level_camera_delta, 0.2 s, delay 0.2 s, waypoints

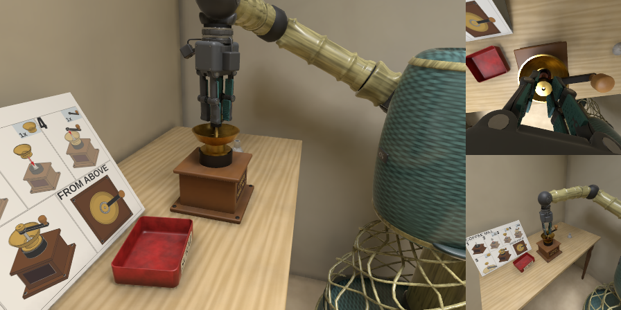R -31 161 622, 0 100 0, 64 0 77, 25. Camera 388, 1 39 92, 100 -3 0

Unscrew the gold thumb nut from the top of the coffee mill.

R500499502500402500492
